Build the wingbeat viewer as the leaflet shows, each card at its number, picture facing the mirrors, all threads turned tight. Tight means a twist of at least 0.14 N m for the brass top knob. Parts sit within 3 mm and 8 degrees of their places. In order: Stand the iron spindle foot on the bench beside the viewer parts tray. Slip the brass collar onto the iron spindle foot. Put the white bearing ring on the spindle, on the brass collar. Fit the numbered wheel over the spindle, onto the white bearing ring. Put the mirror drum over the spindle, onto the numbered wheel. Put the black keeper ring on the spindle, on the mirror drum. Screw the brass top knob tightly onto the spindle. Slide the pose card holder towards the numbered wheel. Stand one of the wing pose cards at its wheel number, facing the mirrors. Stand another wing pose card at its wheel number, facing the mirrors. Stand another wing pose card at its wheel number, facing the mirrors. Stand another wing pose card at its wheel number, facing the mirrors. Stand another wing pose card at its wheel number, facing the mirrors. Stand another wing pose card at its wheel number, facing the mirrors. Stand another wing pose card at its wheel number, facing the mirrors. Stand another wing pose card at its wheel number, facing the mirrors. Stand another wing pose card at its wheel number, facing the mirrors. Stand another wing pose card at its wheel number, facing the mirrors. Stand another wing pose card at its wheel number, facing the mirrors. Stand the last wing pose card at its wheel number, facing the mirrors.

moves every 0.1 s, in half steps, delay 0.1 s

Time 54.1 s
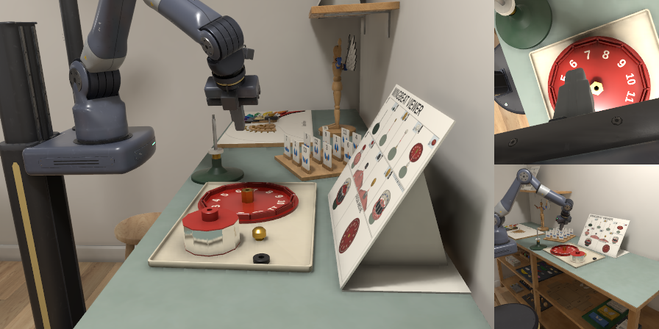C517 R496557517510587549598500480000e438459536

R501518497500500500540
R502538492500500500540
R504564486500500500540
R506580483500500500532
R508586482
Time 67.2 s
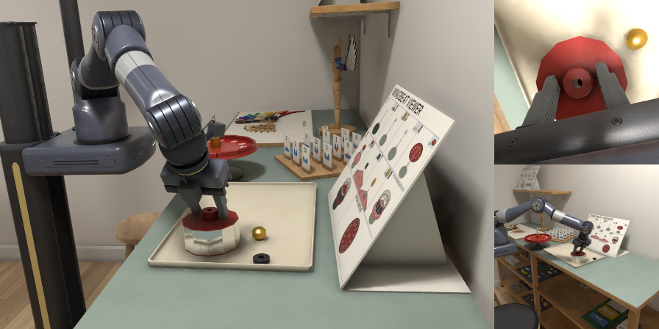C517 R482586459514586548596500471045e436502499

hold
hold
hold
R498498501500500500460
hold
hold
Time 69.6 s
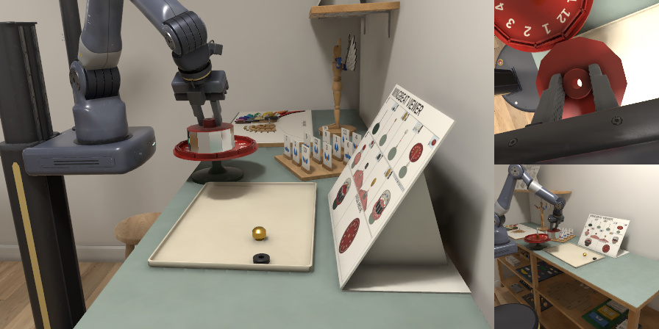C517 R479551524511587549598500479031e426449544

R495450601500496500500
R495450601500496500500
R494450600501496502500
R494450600503496501500
R496454599502496499500
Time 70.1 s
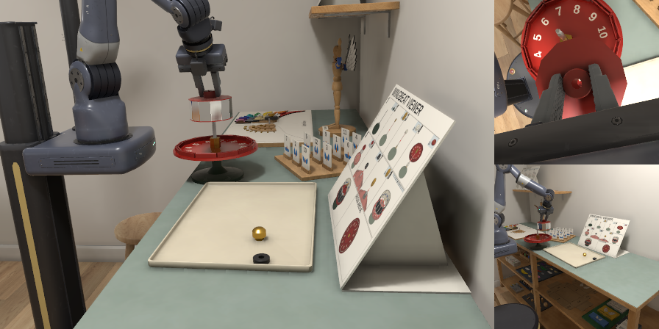C517 R477539549509587549598500482031e417442560

R497470596502496499500
R495492585
R498518549500498500500
R499532519
R501526502
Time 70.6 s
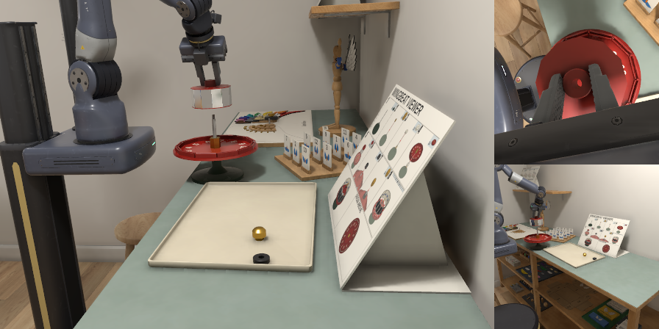C517 R476537569508587549599500485031e408439570

hold
hold
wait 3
R501500497
hold
hold
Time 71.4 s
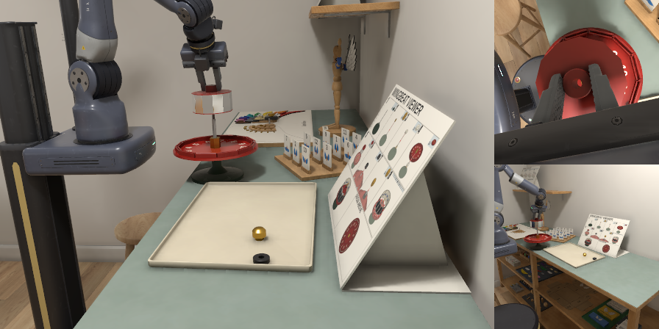C517 R476540569508587549599500485031e410439569

R499498498
hold
R499500498
R498514501
R498530501
R500536500
R499530498
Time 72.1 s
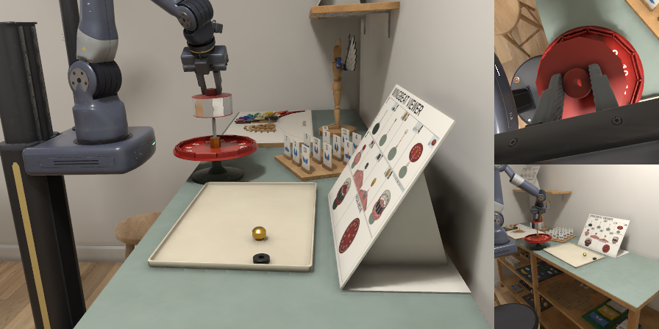C517 R476543569508587549599500485031e412439568

R497516499
hold
hold
hold
R500502500
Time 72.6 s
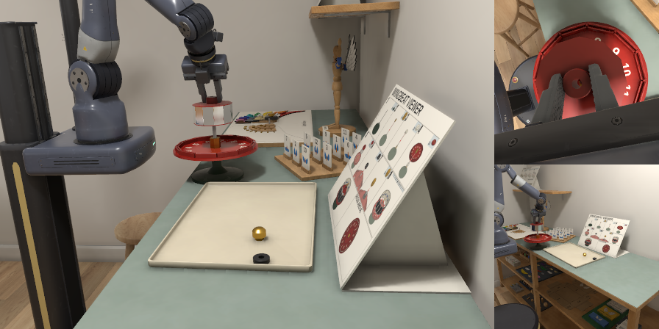C517 R476547569508587549599500485031e415440567

R500506500
R499510498
R499510498
R499510498
R498510501
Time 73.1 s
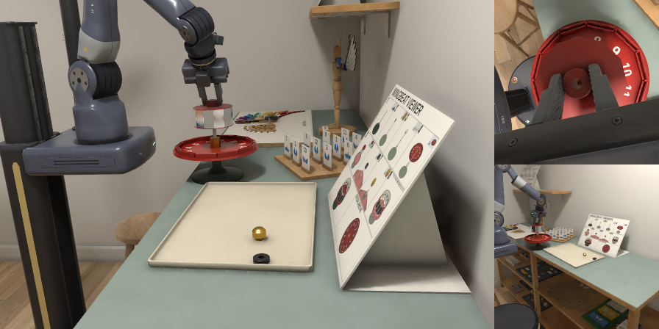C517 R476550569508587549599500485031e416440566

R500510500
R500510500
R499508498
R497508499
R499510498
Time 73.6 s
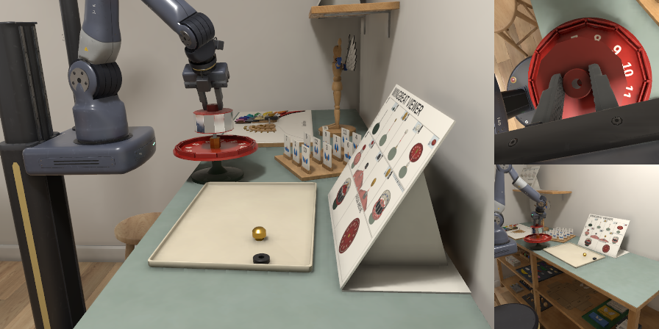C517 R476553569508587549599500485031e419441565

R500510500
R499512498
R499510498
R499510498
R499510498
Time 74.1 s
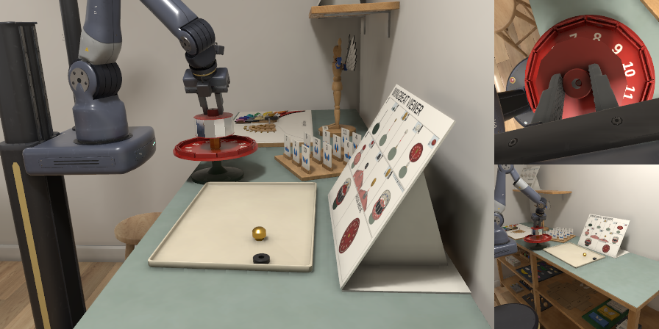C517 R476556569508587549599500485031e421442564

R499510498
R499510498
R499510498
R499506498
hold
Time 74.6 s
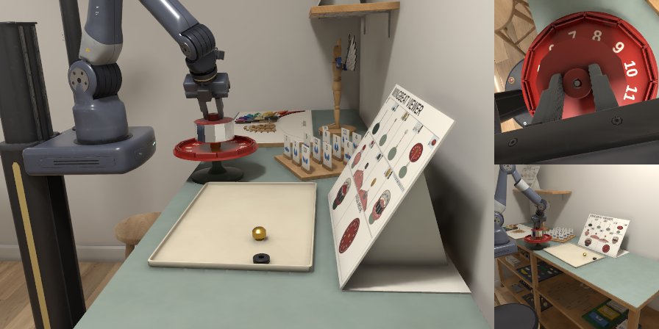C517 R476559569508587549599500485031e423443563

hold
R499510498
R499522498
R500526500
R498522501500500500513
R497512499
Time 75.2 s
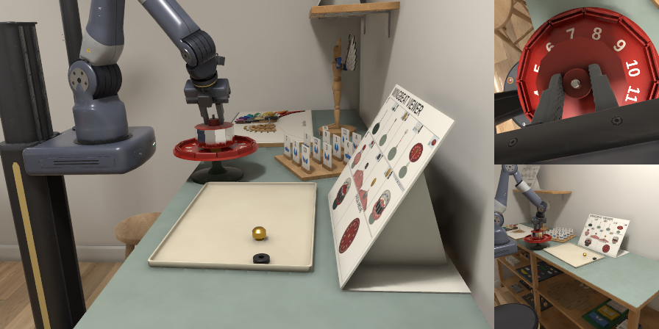C517 R476564569508587549599500485031e428445561

hold
hold
hold
R500500500
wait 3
R496480489
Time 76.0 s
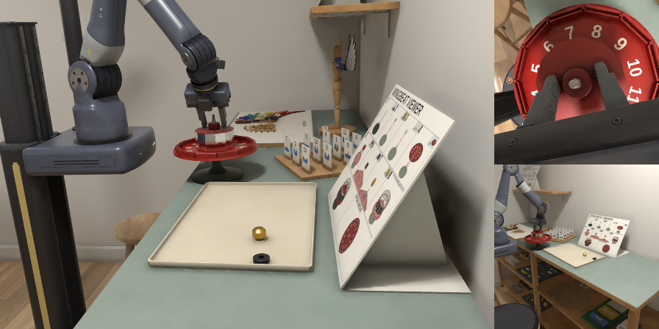C517 R476565569508587549599500485044e428445561

R496462472500496500500
R499472457500484500500
R503492448500470500497
R508506445500464500500
R508510445500462500500
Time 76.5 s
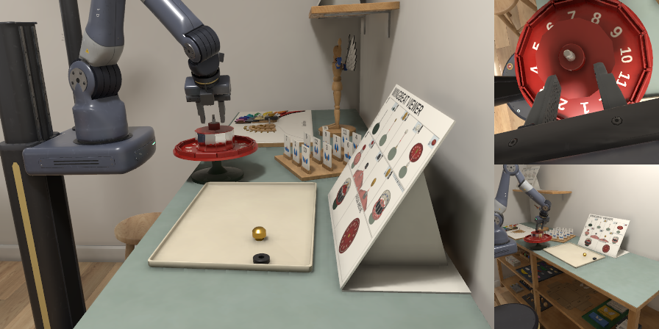C517 R477560559500587550600500500041e427445558

R507512448500460500500
R506514449500460500500
R506514446500462500500
R508512445500462500500
R508512445500462500500
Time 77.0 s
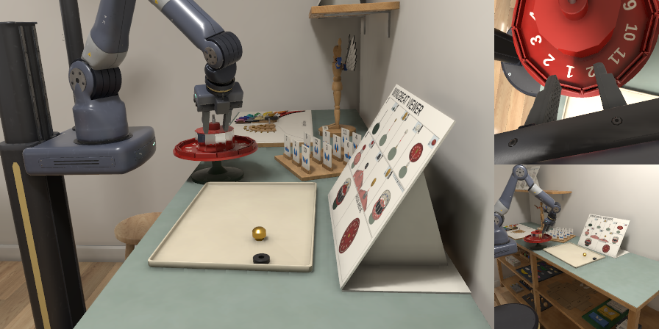C517 R479564543481586546592500539041e440454548

R506514446498460501500
R506514446498462501500
R506512446500462500500
R508512445499462498500
R508512445499462498500
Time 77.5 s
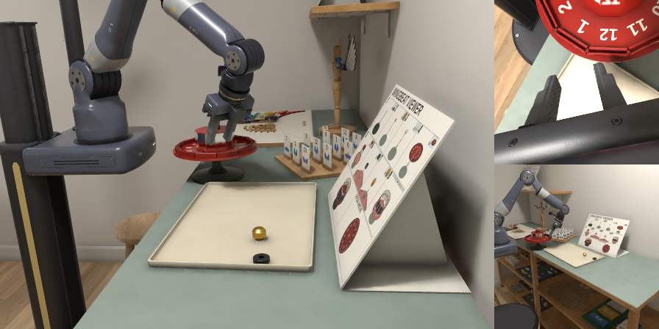C517 R482568528465587536572500569041e448462542

R508512445500460500500
R509514442500460500500
R508512445500462500500
R508512445498462501500
R508512445497462499500
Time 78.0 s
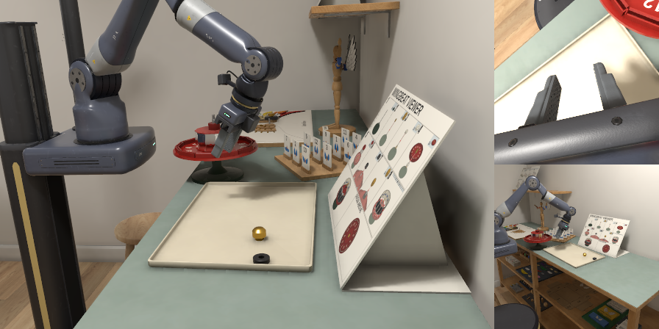C517 R484571514455586523545499589041e453469538

R510512444499462498500
R510512444500462500500
R510514444500460500500
R510512444500460500500
R511512441499462498500
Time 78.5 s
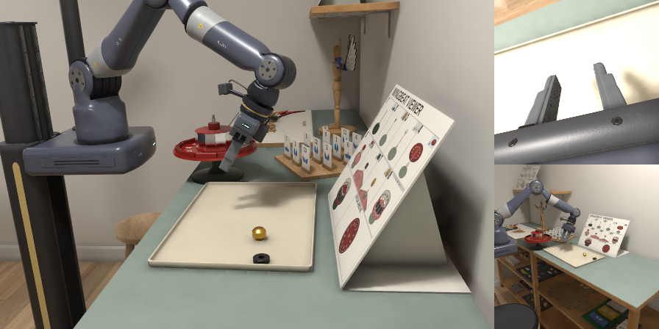C517 R488575497450587504506499600041e458478534

R512512443499462498500
R510510444498462501500
R513512445498462501500
R513512445499462498500
R513512445499460498500
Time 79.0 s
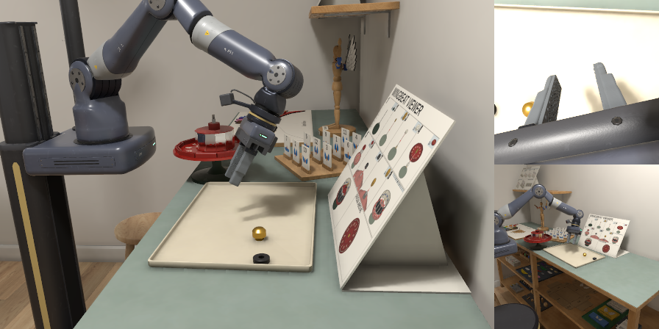C517 R491579481452587486471500596041e460483531

R512512443500460500500
R513512442500460500500
R513512445500462500500
R514510447499462498500
R514512447499462498500
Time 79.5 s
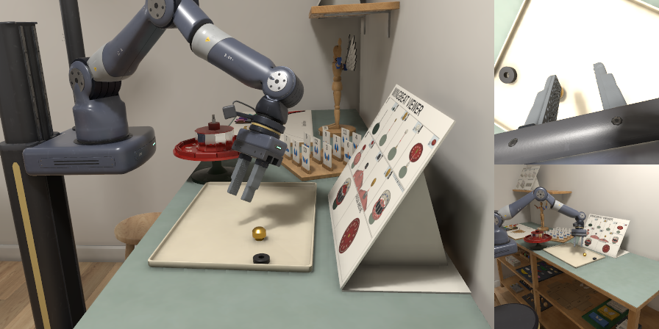C517 R496582466461587470438499578041e460488527

R514510444497462499500
R514512444500462500500
R515512446500460500500
R516512447499460498500
R515510446499462498500
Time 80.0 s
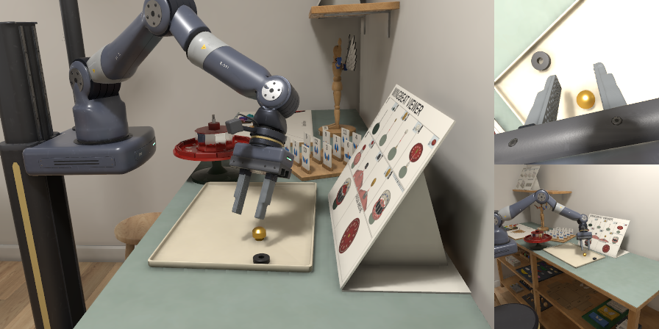C517 R500586450475587457414500550041e459492522

R516510447499462498500
R515512450499462498500
R514510451500464500500
R511506462500472500500
R506504474499480498500
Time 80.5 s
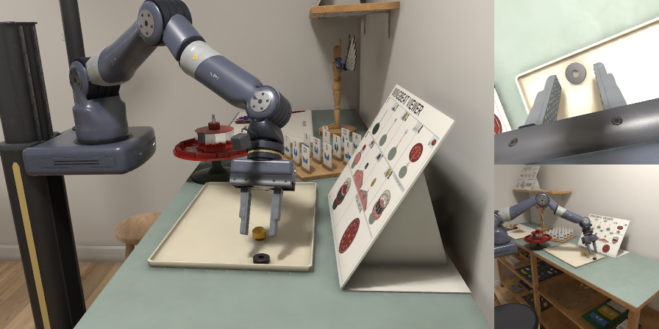C517 R504589437490587452402500520041e457497517

R503500489
R501500497
R498498501498500501500
R498498501
R499498503500500500500
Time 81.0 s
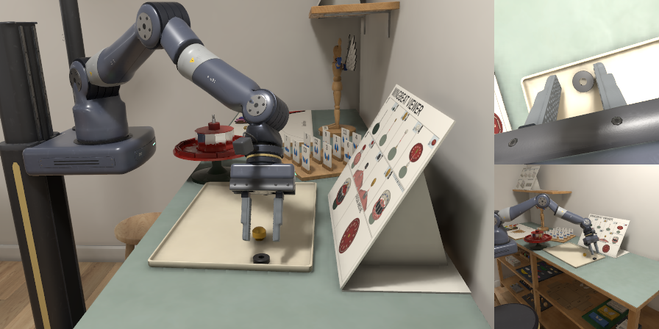C517 R505589435492586450401500515041e457498516

hold
R497500502
R497516502
R495534503
R497542502
R498536501
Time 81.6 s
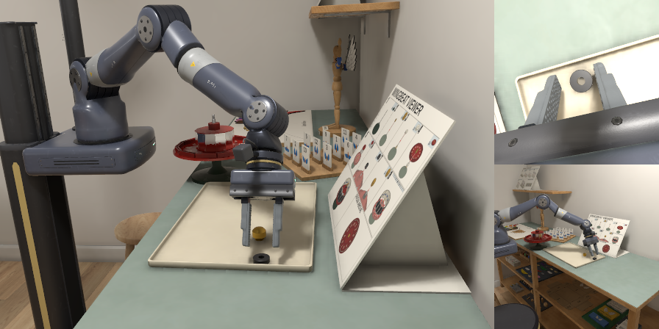C517 R505594436492587451401500516041e457500515

R498522501
R498504501
hold
R497498502500500500460
R498498501
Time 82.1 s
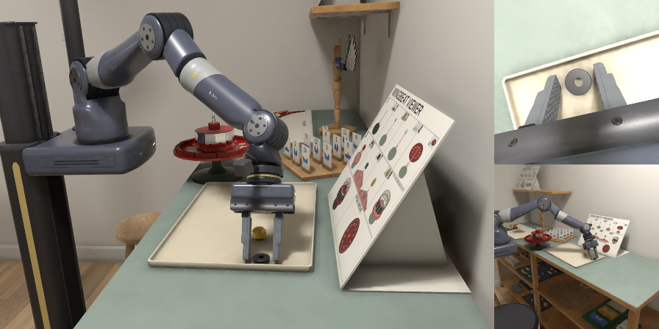C517 R505599436492587451401500516041e458503515

hold
hold
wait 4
R497498504
hold
R497498504
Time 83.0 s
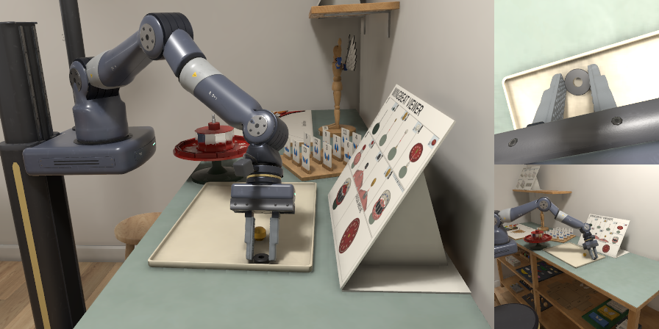C517 R505599436492587451401500516029e458503515

hold
hold
R497478506
R495460516
R488454548
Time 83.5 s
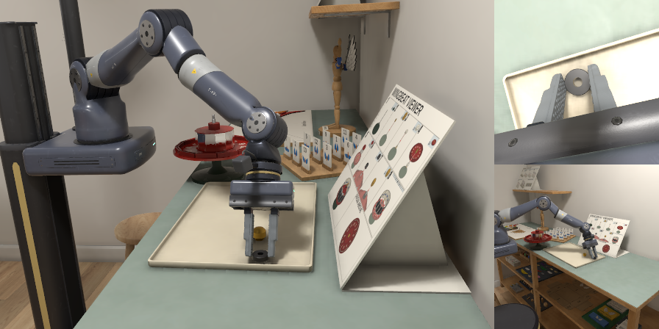C517 R504595437492587451401500515029e457498516

R481460580
R479462597
R477464598
R477464598
R477462598
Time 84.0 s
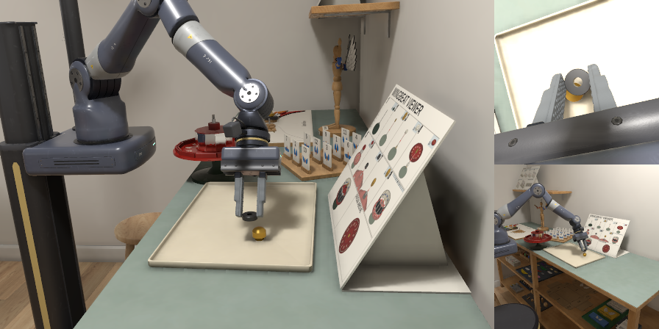C517 R499586459492586450401500515029e455481526

R478462600
R478464600
R476464601
R477464598
R477462598
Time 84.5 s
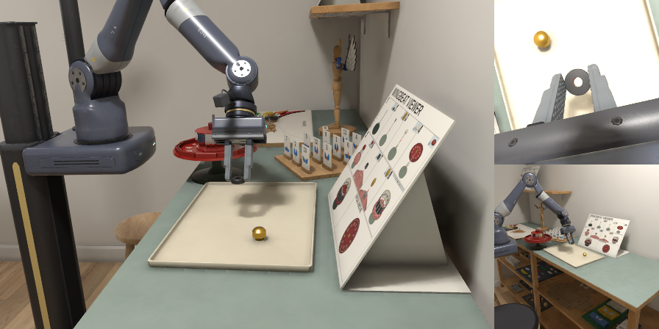C517 R493575488492586450401500515029e449461545

R477464598
R478464600
R479464597
R478464600
R477464598
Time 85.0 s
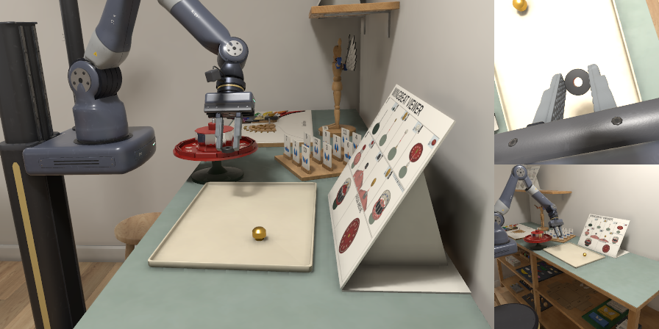C517 R487566512492586450401500515029e442452558

R479464597
R479464597
R480464599
R480464599
R480464599
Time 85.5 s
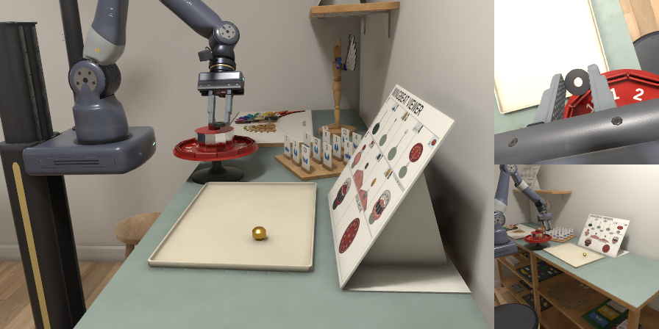C517 R481557539492586450401500515029e430444572

R479464597
R478468595
R481476589
R489500559
R497524527
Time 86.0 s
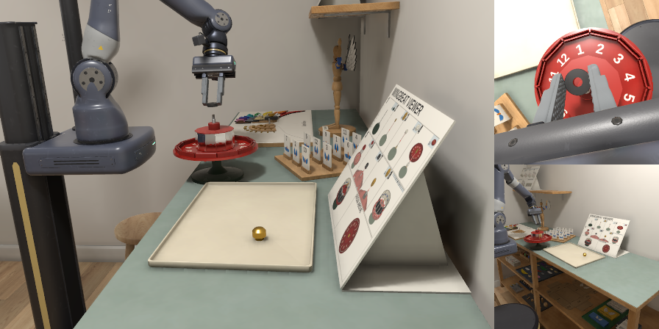C517 R476549564492586450401500515029e420441580

R499522507
hold
R500500500
hold
hold
hold
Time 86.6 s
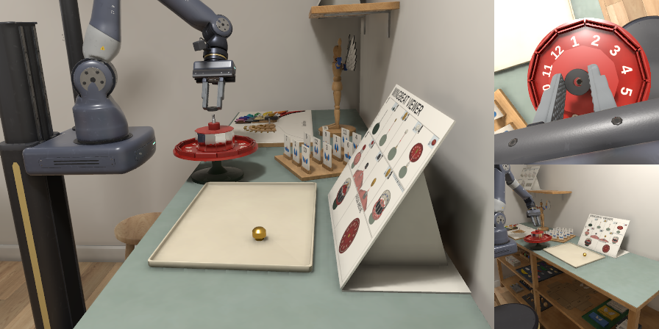C517 R476553566492587451401500516029e422442582

R499500498
R500500496
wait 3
R500502500
R500506500
R498510501
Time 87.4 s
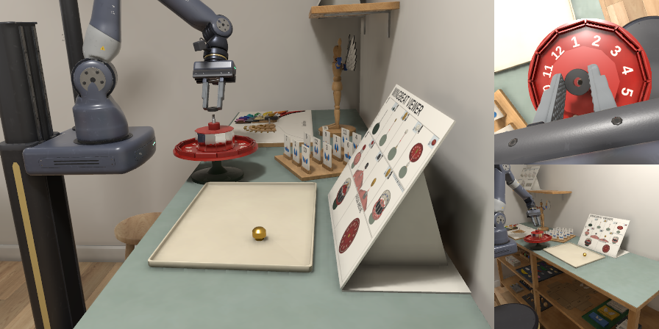C517 R476553565492587451401500516029e423442582

R498512501
R500512500
R499510498
R499510498
R499510498
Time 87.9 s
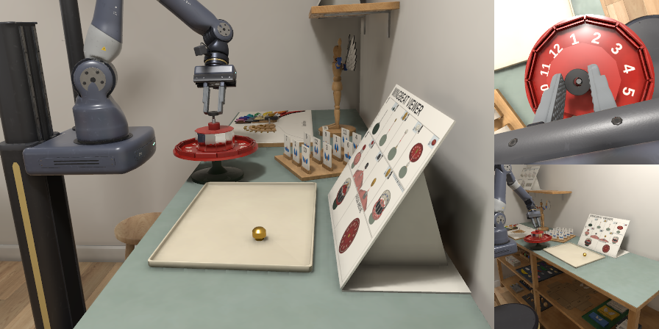C517 R476556566492587451401500516029e425443582

R499510498
R499510498
R499512498
R500510500
R498510501
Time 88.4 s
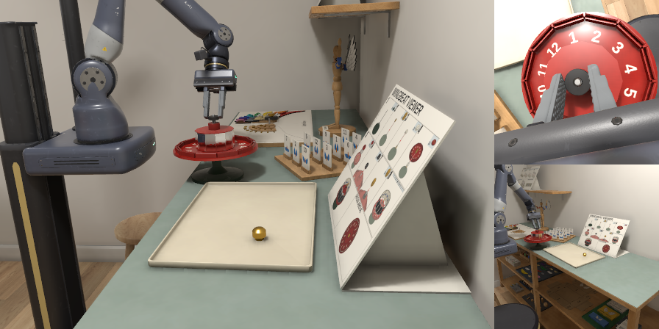C517 R476559566492587451401500516029e428444583

R500510500
R499508498
hold
R499500498
hold
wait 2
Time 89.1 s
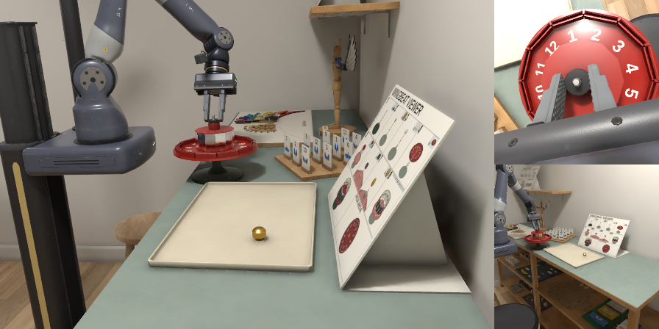C517 R476561566492587451401500516029e429444583

hold
hold
R500500500499500498514
hold
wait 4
R499478498
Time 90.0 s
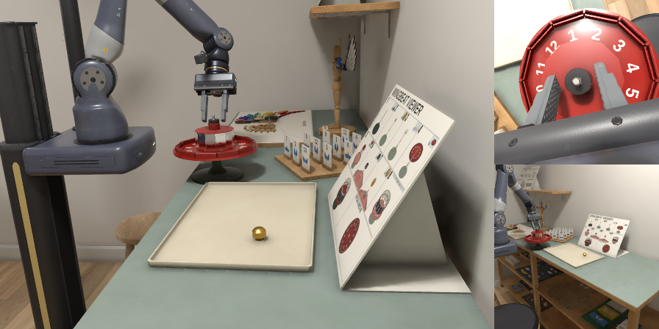C517 R476561566492586450401500516043e429444583

R500460491503498501500
R506468462506494499500
R518490430511490499497
R523512411512488500500
R527526405511488499500
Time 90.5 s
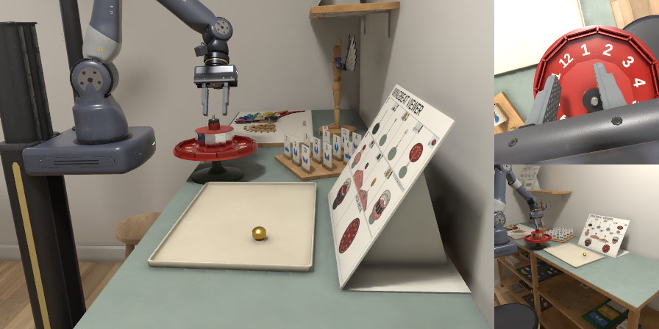C517 R479557553495590456400500509040e424442577

R527534405512486498500
R526534403513486499500
R524532404513486499500
R525534406513486499500
R525534406513486499500
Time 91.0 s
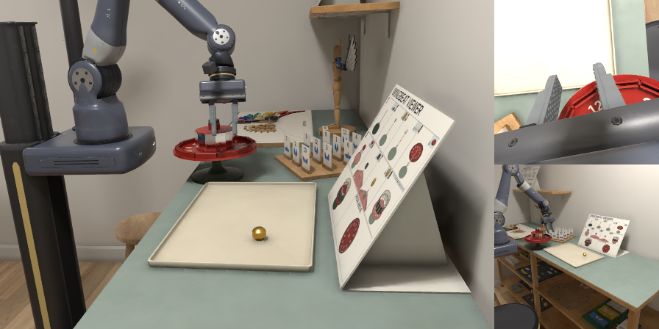C517 R486565530500594467400500498040e431445567

R526534403512486500500
R524532404512486500500
R523532407512486500500
R523532407513486502500
R524532408513486502500
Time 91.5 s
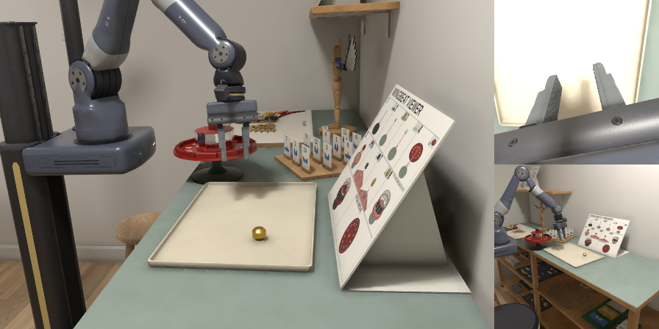C517 R494575501503598480401500484040e443457545

R524530408513486502500
R525530406513486502500
R523532407513486502500
R521532408513486502500
R521530410511488503500
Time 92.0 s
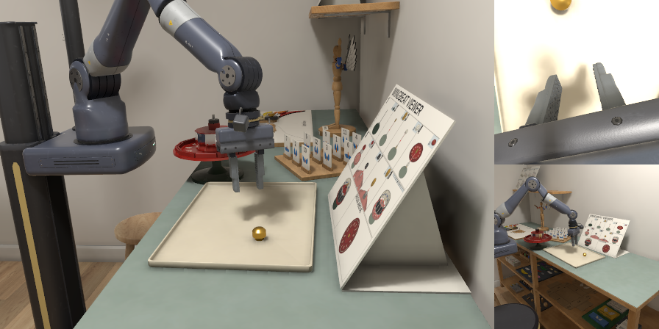C517 R501584476502600493404500471040e449475526

R520528413511488503500
R517520433508490502500
R511512455504494500500
R506504478
R501500493500500500500
